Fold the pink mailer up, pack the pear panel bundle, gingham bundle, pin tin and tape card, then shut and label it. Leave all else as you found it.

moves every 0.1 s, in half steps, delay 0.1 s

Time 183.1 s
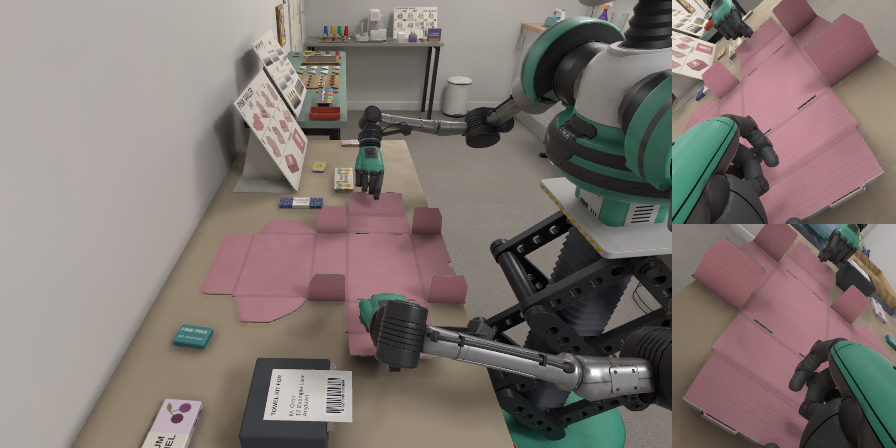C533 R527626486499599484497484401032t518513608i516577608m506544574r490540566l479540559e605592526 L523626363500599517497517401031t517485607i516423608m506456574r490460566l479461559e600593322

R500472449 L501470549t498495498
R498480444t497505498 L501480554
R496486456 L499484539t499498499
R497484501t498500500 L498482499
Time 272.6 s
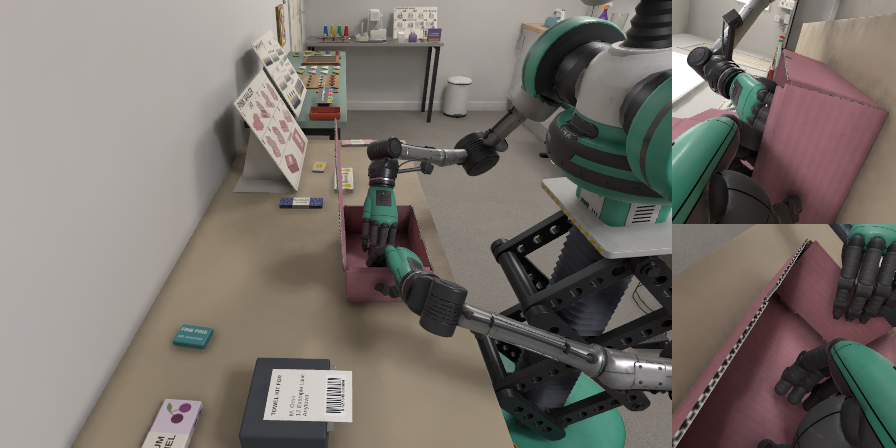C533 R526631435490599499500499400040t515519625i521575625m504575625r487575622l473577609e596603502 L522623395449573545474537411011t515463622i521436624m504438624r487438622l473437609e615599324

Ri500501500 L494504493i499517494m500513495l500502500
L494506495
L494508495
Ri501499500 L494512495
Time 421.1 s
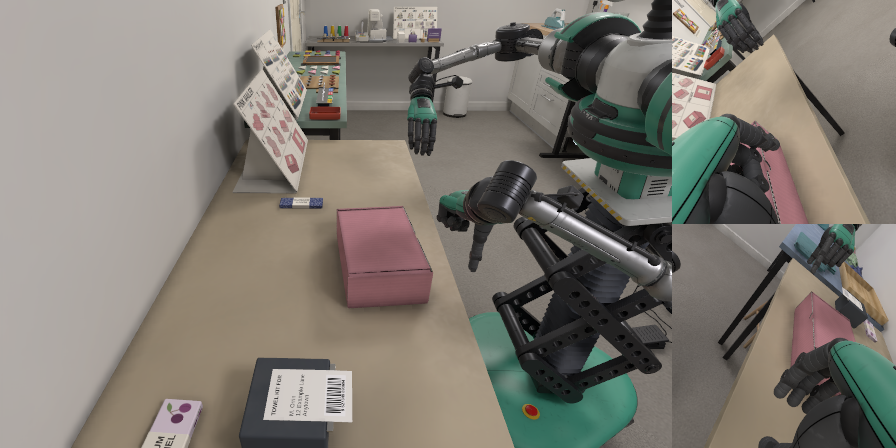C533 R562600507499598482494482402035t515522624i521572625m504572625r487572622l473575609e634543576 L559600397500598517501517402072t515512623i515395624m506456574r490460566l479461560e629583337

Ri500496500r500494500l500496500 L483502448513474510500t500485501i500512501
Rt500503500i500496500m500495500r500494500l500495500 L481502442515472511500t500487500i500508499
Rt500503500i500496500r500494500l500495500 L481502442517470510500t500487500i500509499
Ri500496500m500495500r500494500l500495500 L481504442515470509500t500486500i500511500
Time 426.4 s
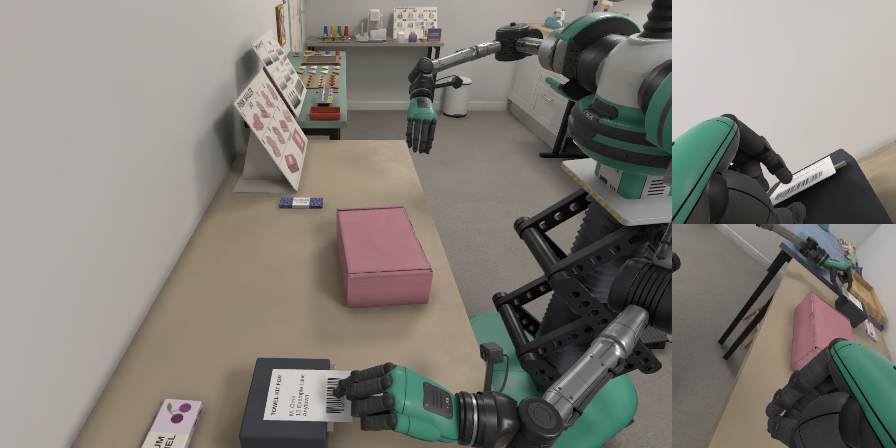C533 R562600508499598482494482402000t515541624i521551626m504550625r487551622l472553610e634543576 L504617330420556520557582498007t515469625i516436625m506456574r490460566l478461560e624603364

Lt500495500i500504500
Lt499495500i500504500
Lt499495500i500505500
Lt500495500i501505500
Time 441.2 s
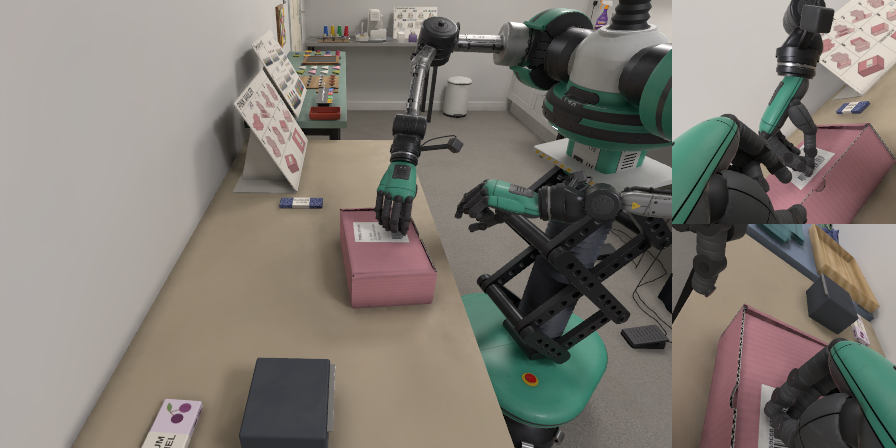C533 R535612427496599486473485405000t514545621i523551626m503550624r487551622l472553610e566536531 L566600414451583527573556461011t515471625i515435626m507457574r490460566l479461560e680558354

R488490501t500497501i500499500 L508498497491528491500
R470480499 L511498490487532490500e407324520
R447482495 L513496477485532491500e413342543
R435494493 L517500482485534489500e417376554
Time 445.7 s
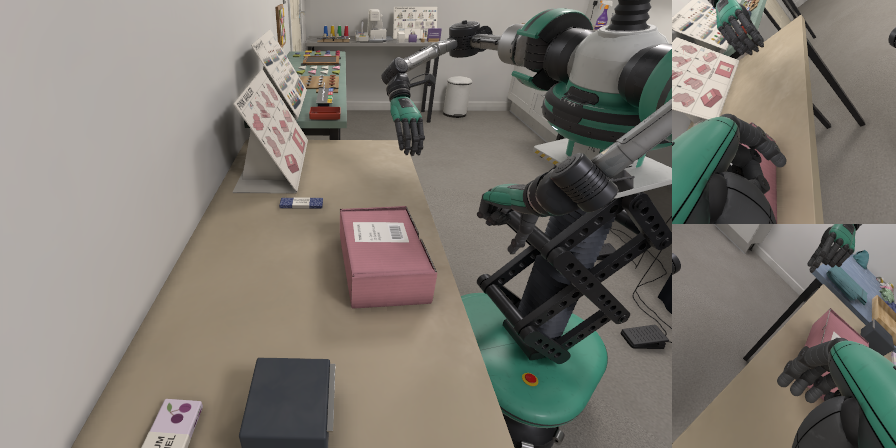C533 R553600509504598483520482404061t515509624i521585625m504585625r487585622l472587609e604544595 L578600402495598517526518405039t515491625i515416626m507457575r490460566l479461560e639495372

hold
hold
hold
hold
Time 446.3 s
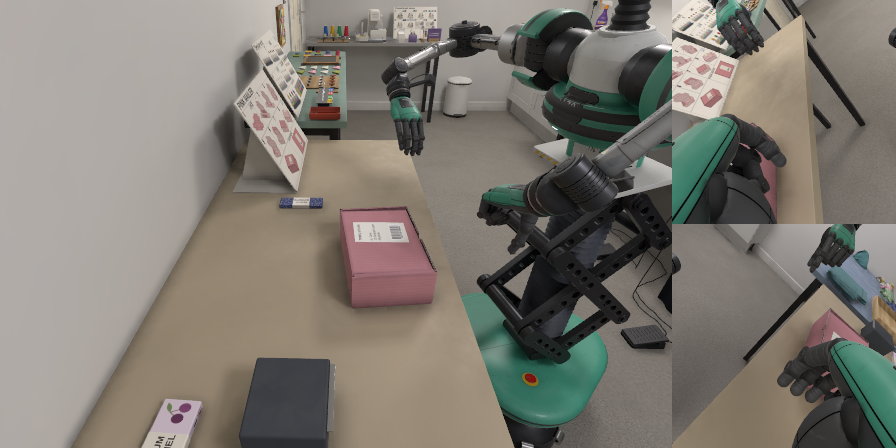C533 R553600509504598483520482404061t515509624i521585625m504585625r487585622l472587609e604544595 L578600402496598517526518405039t515491625i515416626m507457575r490460566l479461560e639496372

done
